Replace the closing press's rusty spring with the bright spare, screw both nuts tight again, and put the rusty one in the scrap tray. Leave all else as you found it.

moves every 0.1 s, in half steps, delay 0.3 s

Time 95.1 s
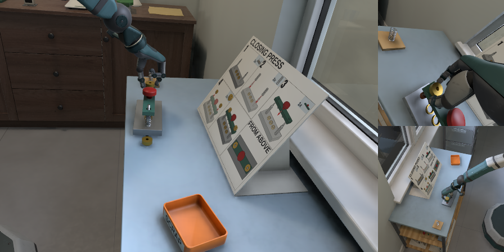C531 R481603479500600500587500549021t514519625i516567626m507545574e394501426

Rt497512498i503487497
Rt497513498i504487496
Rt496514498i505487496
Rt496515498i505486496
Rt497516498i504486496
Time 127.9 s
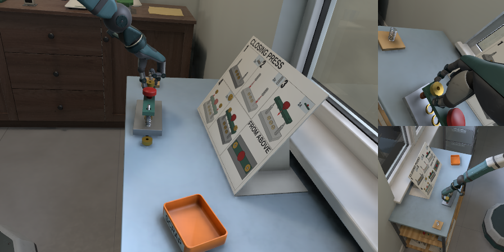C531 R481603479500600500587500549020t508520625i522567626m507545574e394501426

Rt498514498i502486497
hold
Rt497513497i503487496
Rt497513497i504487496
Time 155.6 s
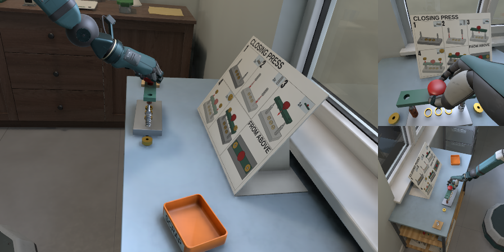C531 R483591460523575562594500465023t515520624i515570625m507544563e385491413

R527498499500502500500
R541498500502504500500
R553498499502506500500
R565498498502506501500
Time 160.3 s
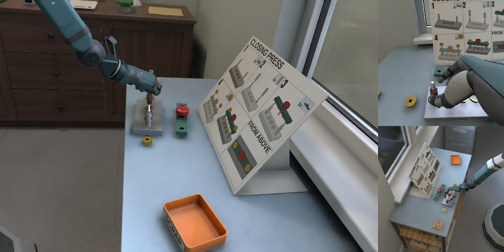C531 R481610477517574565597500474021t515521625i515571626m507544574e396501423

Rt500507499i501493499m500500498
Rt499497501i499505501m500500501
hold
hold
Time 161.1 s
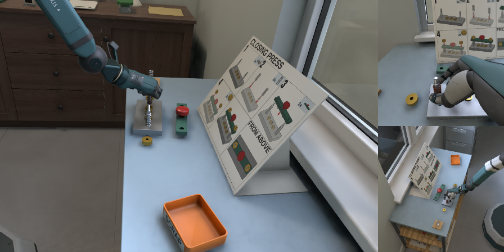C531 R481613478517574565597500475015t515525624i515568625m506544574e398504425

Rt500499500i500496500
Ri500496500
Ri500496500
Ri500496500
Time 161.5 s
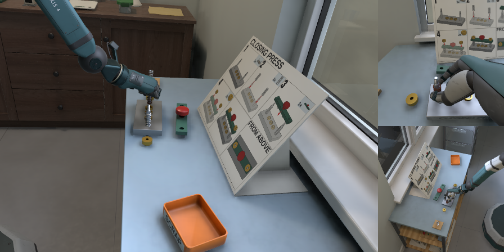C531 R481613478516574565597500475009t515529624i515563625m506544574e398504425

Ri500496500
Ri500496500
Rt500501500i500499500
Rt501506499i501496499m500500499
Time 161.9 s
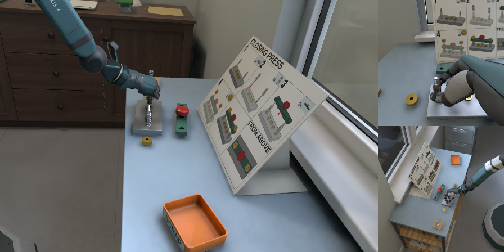C531 R481613478517574565597500475009t515528624i516559625m506544574e398504425

Rt501510498i501493497m500500497
Rt501512497i502491496
Rt501510497m500500497
R500490500t501511497i502490497m500500497
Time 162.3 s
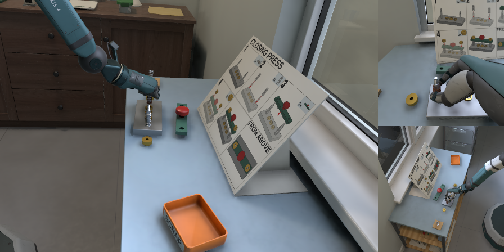C531 R481613478517574565597500475007t515528624i516558626m506544574e398504425

R500476500i501490497m500500497
R500460500m500500497
R500446500
R500430500m500500497
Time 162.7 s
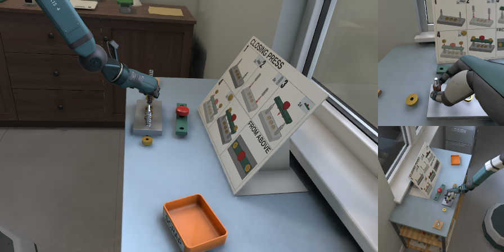C531 R481611478516574565597501475006t515530624i517558625m507544570e398504425

R501420496
R507426471500506500500
R513442443500510500500m500500497
R520468417502516500500
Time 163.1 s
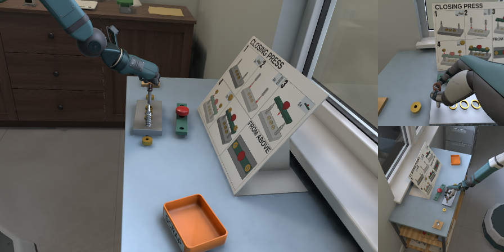C531 R481599478517574565597500475006t515530624i516557625m507544567e392498422

R523490403502518500500
R525502395500520500500
R525504393500520500500
R526502390500522500500
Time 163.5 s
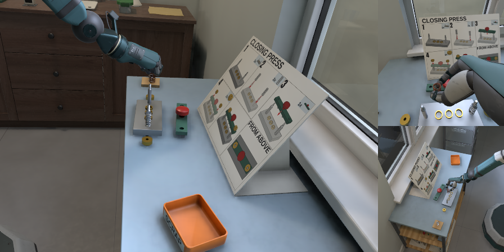C531 R484589465522574564594500466006t515530624i516557625m507544564e386492415

R526502390500522500500
R526502390500522498500
R526502390500522498500
R526502390500522500500
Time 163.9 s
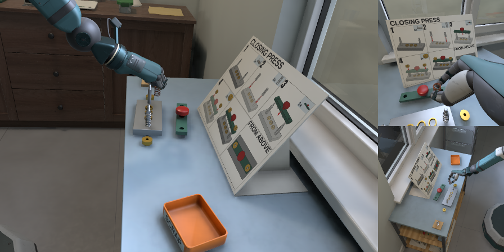C531 R490590443532573560588501453006t515530624i516557625m507544563e386491409

R526502390500522500500
R524502391500522498500
R524502391500520498500
R526502390500520500500
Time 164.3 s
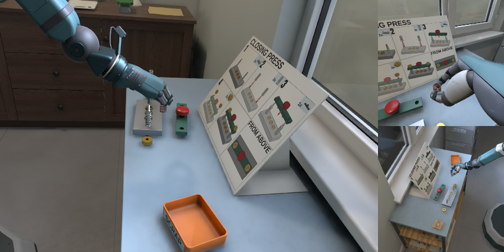C531 R496590421541573555580501440006t515530624i516557625m507544563e387491403

R526502390500520500500
R524502389500520500500
R524502389500520498500
R524500391500520498500
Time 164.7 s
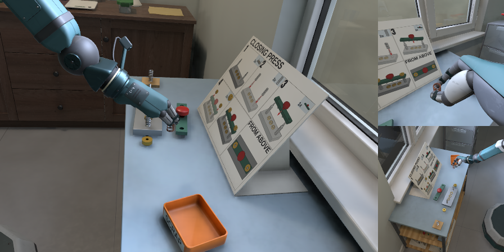C531 R501590399549573549570500429006t515530624i516557625m507544563e390493396

R525502393500518498500
R523508395500518500500
R521518402500516500500
R515532422500512498500
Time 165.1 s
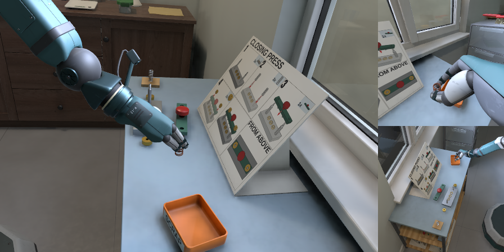C531 R507591377555572542560500420006t515530624i516557625m507544563e394495390

R511542444500508498500
R506544466
R502536483500502500500
R498522492
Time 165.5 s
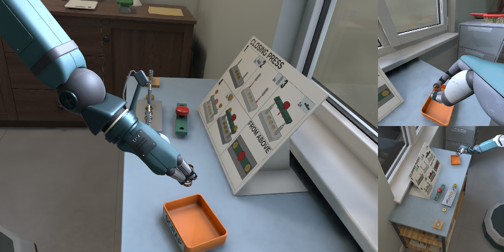C531 R511595360560572536552500414006t515530624i516557625m507544563e399501383

hold
hold
hold
R500516500
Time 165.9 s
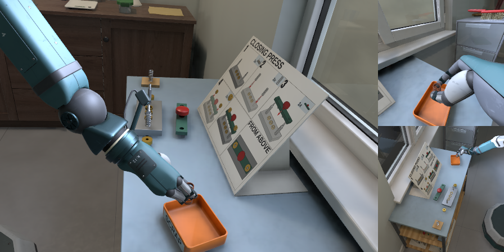C531 R512602356560572535550500414006t515530624i516557625m507544563e403505380

R500532500
R500548500
R500556500
R500552500
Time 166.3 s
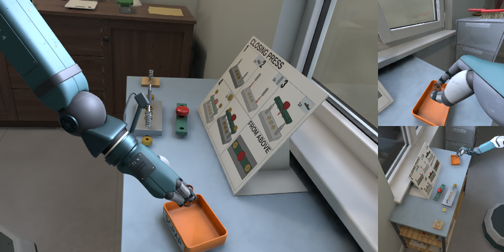C531 R512604356560572535550500414006t515530624i516557625m507544563e403506380

R500542500
R500526500
R500514500
hold
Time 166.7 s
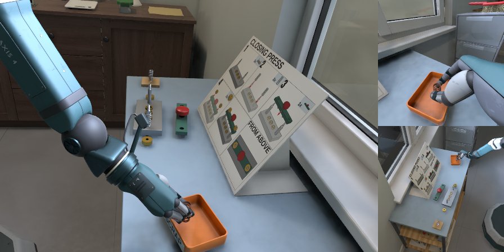C531 R512615356560572535550500414006t515530624i516557625m507544563e408511378

hold
hold
Rt500505499i501495499
R500498500t501500500i500499500
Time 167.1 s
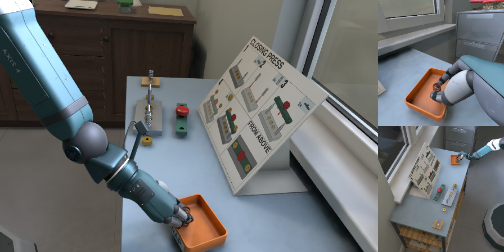C531 R512617357560572535550500414006t515530624i516557625m507544563e410514378

R500496500t500498500i500502500
R500494500t500496500i499504500
R500484500t499491500i499513500m500500502
R500470500m500499505
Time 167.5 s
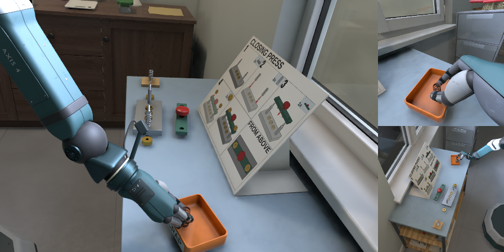C531 R512617356560572535550500414008t516528624i516558626m507544563e410513378

R498452500t500497500m500499504
R498438507i500503500m500500507
R494432533500496500500m499500506
R489438563500490500500
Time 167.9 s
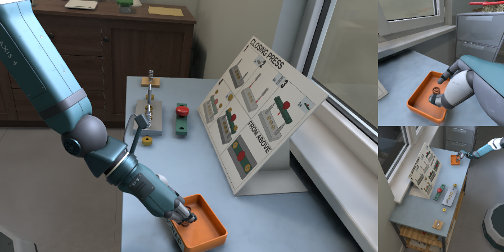C531 R512613356560572535550500414020t515521624i515570626m507543567e409512378

R483460587500486500500
R480484600500484500500m500500502
R480498608500482500500
R480500610500482500500
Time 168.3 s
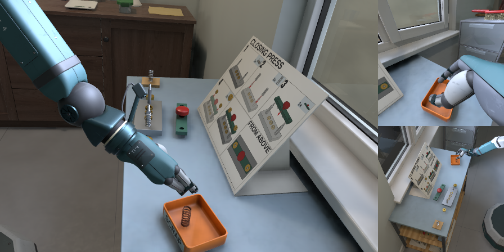C531 R510600365559571538554500416020t515522624i515571626m506543573e402503383

R480500610500480502500
R480500610500480502500
R479500613500480500500
R479500613500480500500
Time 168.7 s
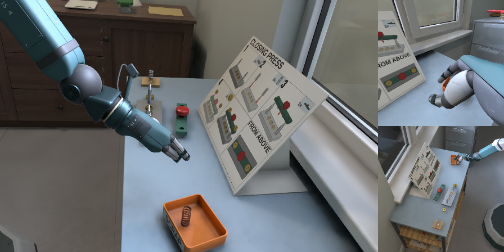C531 R505599387554572545564500423020t515522624i515572626m506543574e398499390

R478500611500480500500
R480500610500480500500
R479500613500480500500
R479500613500480500500
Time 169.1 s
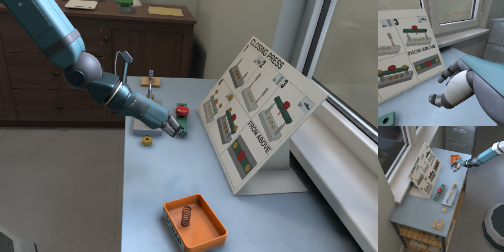C531 R500599409546572552575500433020t515522624i515572626m506543574e396497398

R478498611500480500500
R478500611500480502500
R479500613500480502500
R479500613500480500500
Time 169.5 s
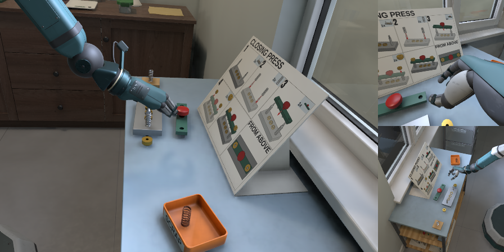C531 R496599431538572558584500445020t515522624i515572626m506543574e394496405

R478500611500480500500
R476500611500480500500
R476498611502480500500
R478498609502480500500
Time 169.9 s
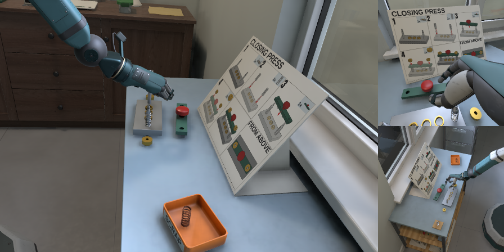C531 R490599457528572563591500460020t515522624i515572626m506543574e394497414

R478500611500480500500
R478500611500480500500
R476500609500482500500
R476500609500482500500
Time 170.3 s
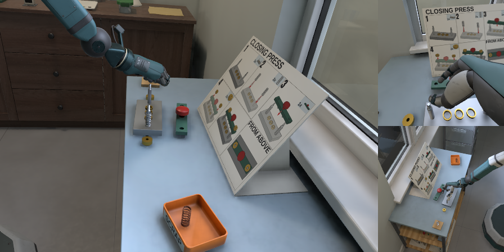C531 R486599476520572566596500471020t515522624i515572626m506543574e393498420

R476500609500482500500
R477500607502484500500
R481502596502486500500
R483504579500488500500
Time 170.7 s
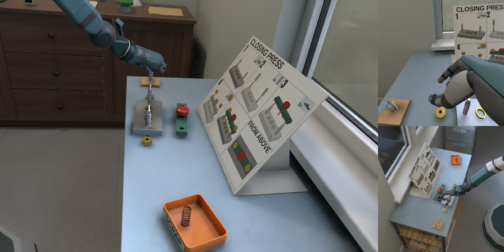C531 R482599499511573568599500484020t515522624i515572626m506543574e393502429

R488514552500492500500
R493524529
R497518513
hold
